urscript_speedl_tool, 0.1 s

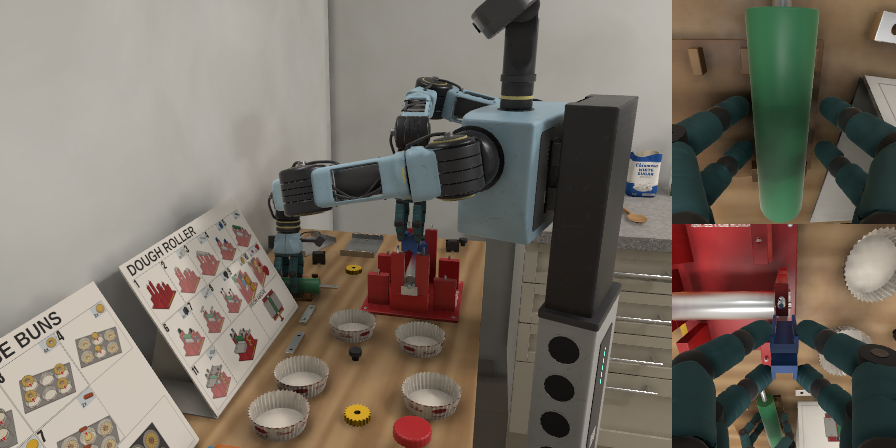R 155 415 1168, 0 100 1, -26 1 -96, 15, tips 19 -15 131, 19 16 131, -19 16 131, -19 -15 131. L -127 582 1278, -2 99 -14, -12 -14 -98, 47, tips 19 32 131, 19 -32 131, -19 -32 131, -19 32 131. Base. Camera 612, -1 32 95, 100 2 0

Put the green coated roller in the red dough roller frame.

speedl(in_tool([0.007, -0.008, 0.035, 0.00, 0.00, 0.00]), a=5) # right
rq_move(255) # right
set_thumb([0.000, 0.000, 0.000]) # right
set_index([0.000, 0.000, 0.000]) # right
set_middle([0.000, 0.000, 0.000]) # right
set_ring([0.000, 0.000, 0.000]) # right
speedl(in_tool([0.000, 0.000, 0.000, 0.00, 0.00, 0.00]), a=5) # left
rq_move(146) # left
set_thumb([0.000, 0.000, 0.000]) # left
set_index([0.000, 0.000, 0.000]) # left
set_middle([0.000, 0.000, 0.000]) # left
set_ring([0.000, 0.000, 0.000]) # left
set_base([0.000, 0.000, 0.00])
